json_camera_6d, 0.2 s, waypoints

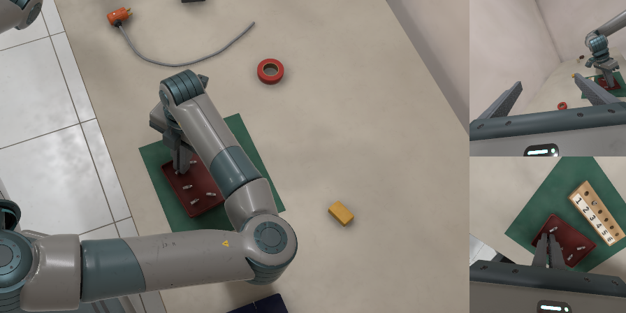R -114 18 1679, -6 53 84, 83 50 -25, 6. L -135 -466 1603, 77 60 -23, -63 77 -9, 128. Camera 1514, 1 -47 -88
{"right": {"position": [-0.114, 0.018, 1.679], "rotation": [0.554, -0.686, 0.473, 0.830, 0.497, -0.252], "gripper": 0.006}, "left": {"position": [-0.135, -0.466, 1.603], "rotation": [-0.129, -0.214, -0.968, -0.631, 0.771, -0.086], "gripper": 0.128}}

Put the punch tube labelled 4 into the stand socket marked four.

{"right": {"position": [-0.105, 0.013, 1.660], "rotation": [0.526, -0.787, 0.323, 0.851, 0.485, -0.203], "gripper": 0.000}, "left": {"position": [-0.136, -0.466, 1.603], "rotation": [-0.130, -0.212, -0.969, -0.630, 0.772, -0.084], "gripper": 0.128}}
